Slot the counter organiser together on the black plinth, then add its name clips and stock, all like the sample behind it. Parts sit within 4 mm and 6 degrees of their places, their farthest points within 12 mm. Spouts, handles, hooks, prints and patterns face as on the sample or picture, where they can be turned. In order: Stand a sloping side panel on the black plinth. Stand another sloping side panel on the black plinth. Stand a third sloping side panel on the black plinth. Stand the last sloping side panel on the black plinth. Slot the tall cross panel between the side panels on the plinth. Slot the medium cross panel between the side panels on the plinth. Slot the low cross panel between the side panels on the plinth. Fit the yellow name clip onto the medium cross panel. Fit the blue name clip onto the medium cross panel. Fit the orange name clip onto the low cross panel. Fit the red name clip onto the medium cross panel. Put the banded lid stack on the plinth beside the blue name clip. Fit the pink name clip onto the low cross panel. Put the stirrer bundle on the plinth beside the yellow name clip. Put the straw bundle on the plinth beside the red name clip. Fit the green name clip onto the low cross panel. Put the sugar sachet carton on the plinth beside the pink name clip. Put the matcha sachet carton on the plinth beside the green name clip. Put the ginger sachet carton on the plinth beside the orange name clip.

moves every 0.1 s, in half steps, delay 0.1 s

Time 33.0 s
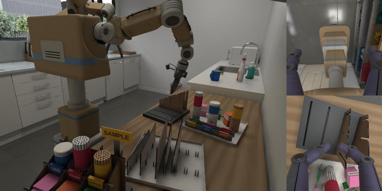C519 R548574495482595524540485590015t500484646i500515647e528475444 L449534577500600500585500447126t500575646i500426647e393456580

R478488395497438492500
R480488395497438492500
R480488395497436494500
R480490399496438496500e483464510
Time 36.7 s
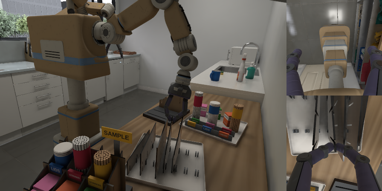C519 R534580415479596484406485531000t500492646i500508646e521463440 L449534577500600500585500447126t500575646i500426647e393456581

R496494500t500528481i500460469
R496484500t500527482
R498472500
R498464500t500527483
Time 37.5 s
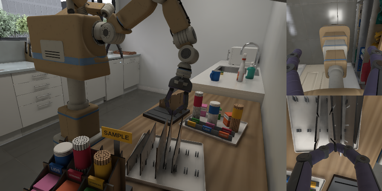C519 R534573415479597484406485531000t500494645i500507646e518457442 L448534577500600500585500447126t500575646i500426647e393456581

hold
R496472500
R496444500
R496416500
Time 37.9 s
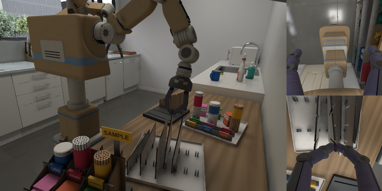C519 R534571415479597484406485531000t500494645i500507646e517456443 L449534577500600500585500447126t500575646i500426647e393456581

R498398500
R498392500
R500398504500502502500e454460513
R502424516500514500500e454484466
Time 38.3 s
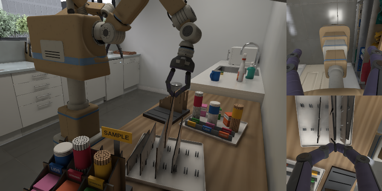C519 R534551415480597484406485531000t500494645i500507646e507443448 L448534577500600500585500447126t500575646i500426647e393456581

R507448529500526496500e464500447
R509472545501538494500e483512454
R511488558503548494500e498520462
R513498564503552494500e508528463
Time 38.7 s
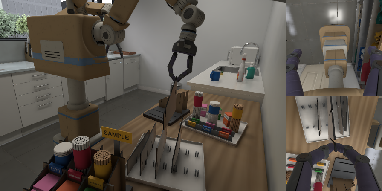C519 R536539421480597488413488548000t500494645i500507646e498442440 L448534577500600500585500447126t500575646i500426647e393456580

R514502566502554496500e514534463
R515508564502554496500e521534472
R515514564502554496500
R513524562504552498500
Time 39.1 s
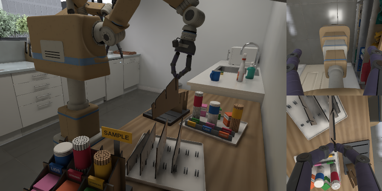C519 R540540436481598498439490578000t500494645i500507646e500448432 L449534577500600500585500447126t500575646i500426647e393456580

R512532566504554500500
R515538564504554500500
R513540564504554502500
R513540564504554502500e533546494
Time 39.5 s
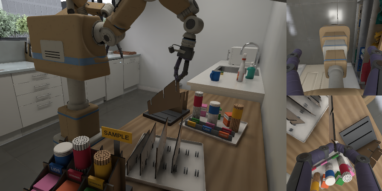C519 R544547450483598507474488596000t500494645i500507646e506456428 L449534577500600500585500447126t500575646i500426647e393456581

R513540564506554503500e532544498
R513540564505554505500
R513538562505554507500
R515538562505554509500
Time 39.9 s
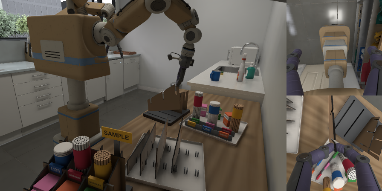C519 R547557465484597517515485598000t500494645i500507646e513466427 L449534577500600500585500447126t500575646i500426647e393456581

R515540564505552509500
R513540560505548509500
R510542555505546509500
R506542537503532506500
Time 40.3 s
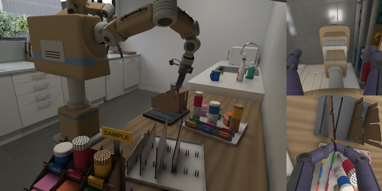C519 R552567479486595526552485584000t500494645i500507646e520478429 L449534577500600500585500447126t500575646i500426647e393456581

R502540520504518504500
R497524506
R498504500
R496496500500500498500
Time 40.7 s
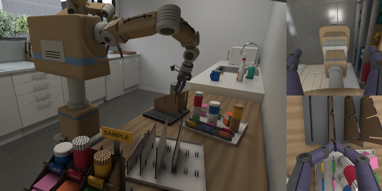C519 R553575485487594530566486574000t500494645i500507646e524485431 L449534577500600500585500447126t500575646i500426647e393456581

hold
hold
R498500500500500502500
R498502500500500504500
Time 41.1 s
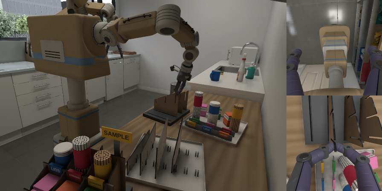C519 R553575485487595530566485574000t500494645i500507646e523485431 L449534577500600500585500447126t500575646i500426647e393456581

R496506500
R496506500
R496506498
R496504498502500502500t500526483i500459468
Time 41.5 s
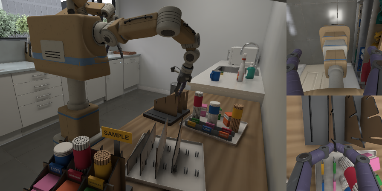C519 R553577486486594530566487574000t500494645i500507646e524486432 L449534577500600500585500447126t500575646i500426647e393456581

R498504498
R498506498502500502500
hold
hold
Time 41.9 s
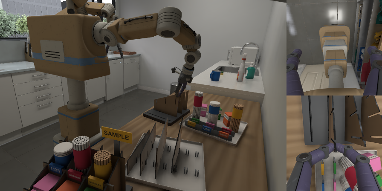C519 R554578485484594531566487574000t500494645i500507646e525487432 L449534577500600500585500447126t500575646i500426647e393456581

hold
R496496500
R496494500500500498500
R496492500
R496492500498502498500
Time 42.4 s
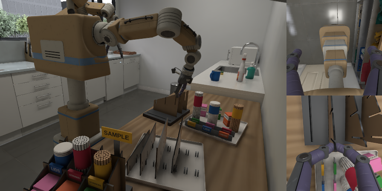C519 R554578485485594531566487574000t500494645i500507646e525487432 L449534577500600500585500447126t500575646i500426647e393456581

R496492500498502498500
hold
R496494500500500498500
R496494502498500496500
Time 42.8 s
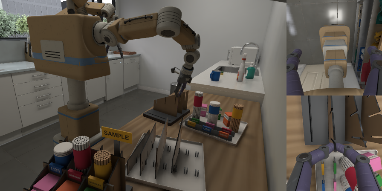C519 R553578485486594530567487573000t500494645i500507646e525487432 L449534577500600500585500447126t500575646i500426647e393456581

R494494501
hold
hold
hold
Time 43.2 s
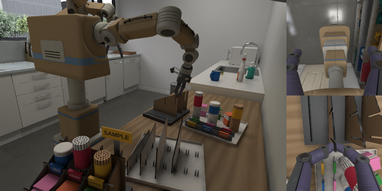C519 R553578486487595529566486574000t500494645i500507646e524486431 L449534577500600500585500447126t500575646i500426647e393456581

Rt500514493i500476487
Rt500499500i500499500
Rt500498500i500502500
Rt500497500i500504500
Rt500495500i500506500
Rt500493500i500506500
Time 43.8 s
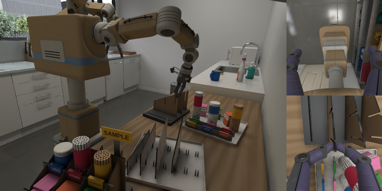C519 R553578485487595529566486573004t500490645i500510646e524486431 L449534577500600500585500447126t500575646i500426647e393456581

Rt500495501i500504500
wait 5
R496496500
hold
hold
R485502508498500500500
